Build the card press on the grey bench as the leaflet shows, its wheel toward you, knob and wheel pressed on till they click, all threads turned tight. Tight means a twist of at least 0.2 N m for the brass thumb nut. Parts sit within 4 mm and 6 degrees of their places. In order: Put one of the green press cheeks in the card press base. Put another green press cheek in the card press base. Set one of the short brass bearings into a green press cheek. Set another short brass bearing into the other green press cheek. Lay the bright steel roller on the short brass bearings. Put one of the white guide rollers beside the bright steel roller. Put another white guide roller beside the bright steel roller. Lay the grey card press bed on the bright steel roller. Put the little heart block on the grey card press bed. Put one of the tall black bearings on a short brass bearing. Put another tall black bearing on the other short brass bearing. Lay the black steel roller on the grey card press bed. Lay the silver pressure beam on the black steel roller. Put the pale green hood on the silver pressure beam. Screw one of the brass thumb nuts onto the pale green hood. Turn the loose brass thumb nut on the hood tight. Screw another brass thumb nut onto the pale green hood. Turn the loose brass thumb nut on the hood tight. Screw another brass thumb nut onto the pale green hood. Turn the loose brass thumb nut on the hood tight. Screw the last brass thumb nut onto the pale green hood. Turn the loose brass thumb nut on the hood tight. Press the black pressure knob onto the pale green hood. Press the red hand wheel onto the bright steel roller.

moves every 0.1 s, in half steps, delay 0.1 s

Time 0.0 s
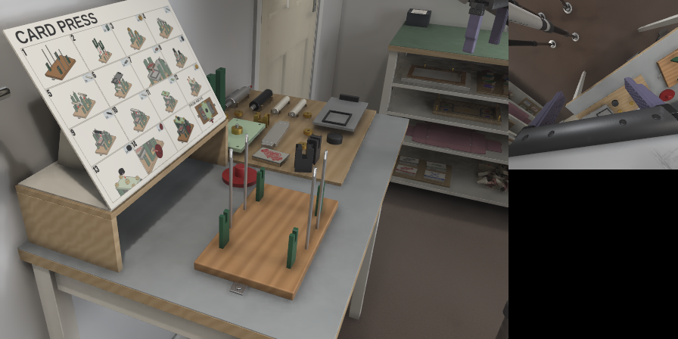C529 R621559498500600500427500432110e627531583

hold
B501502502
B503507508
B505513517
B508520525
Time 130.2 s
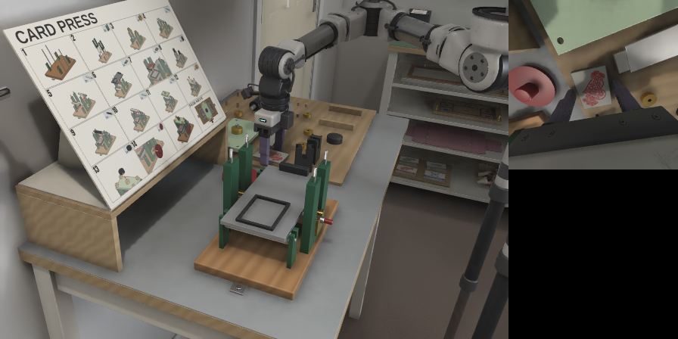C529 R516633508501600499547500588064e580558572

hold
hold
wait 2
R500478500
R500454500
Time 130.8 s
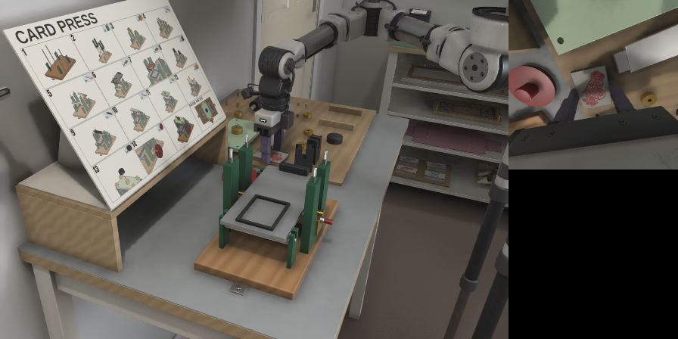C529 R516632508501600499547500588055e580557572

R500422500e508468501
R501402496500498500500
R505396480500490500500
R509406463500480500500
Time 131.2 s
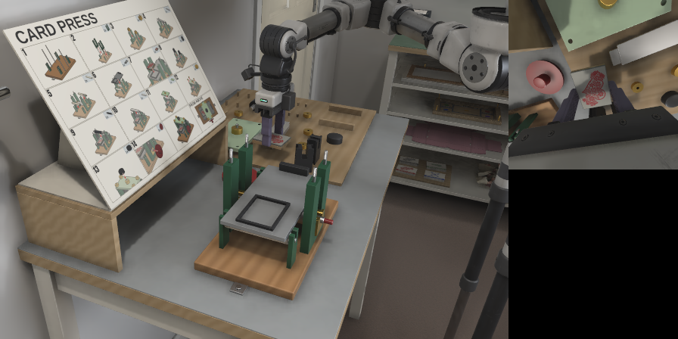C529 R516615508500600500546500589055e581549571

R511434444500470500500
R513464432500464500500
R514486429501462498500
R513496426501462498500
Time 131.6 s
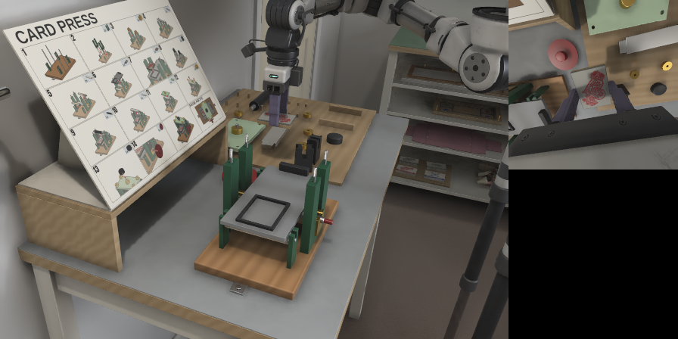C529 R518603496500600500525500597055e575544566

R513500426498462499500
R512502428497462501500
R509502429499462502500
R506500428500462500500
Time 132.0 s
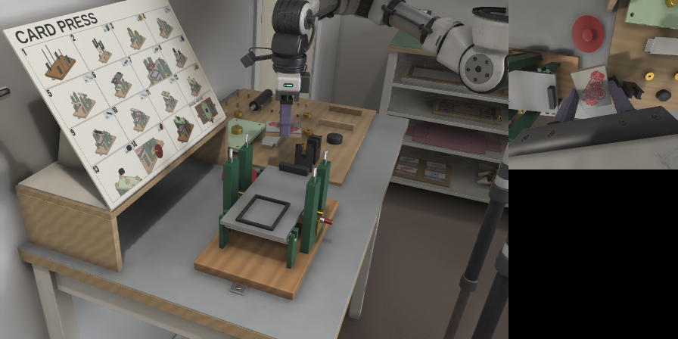C529 R521603481500600499497501600055e567545558

R504500427500462500500
R501502429498462499500
R497502429498462499500
R492502430500462500500
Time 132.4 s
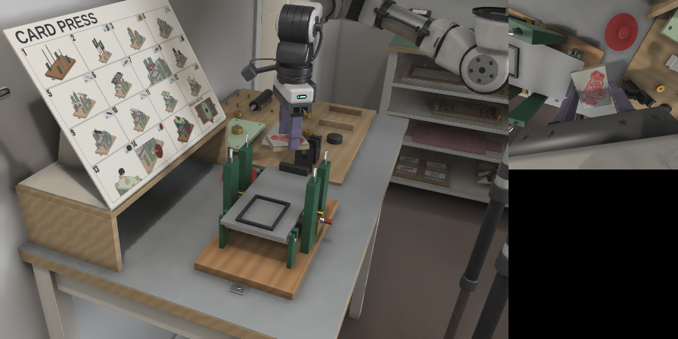C529 R522603466501600499470501595055e557545548

R490502429499460502500
R488502430499462502500e461514442
R483500431500462500500
R480500430500462500500
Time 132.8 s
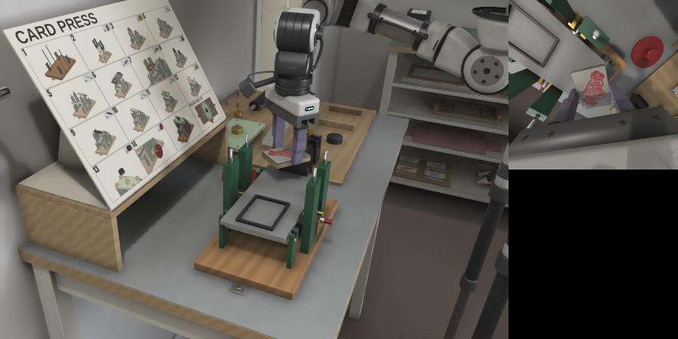C529 R520604451501600500444501583055e549548536

R477502431499462502500
R477502431499462502500
R475502432498462499500
R475502432498462499500
